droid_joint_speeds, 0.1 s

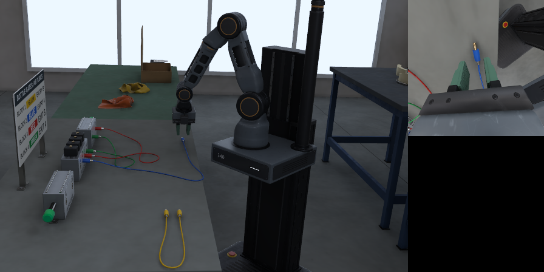R joints 67 13 139 -25 25 84, 151 -301 53, -13 -15 -98, -79 62 1, 32. Torso joints 508. Base. Camera 1536 1131 699, -69 -65 -32, -70 72 4

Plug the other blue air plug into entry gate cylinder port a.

[0.01, 0.03, 0.01, -0.04, -0.04, 0.03, 0.66, 0.000, 0.000, 0.000, 0.00]
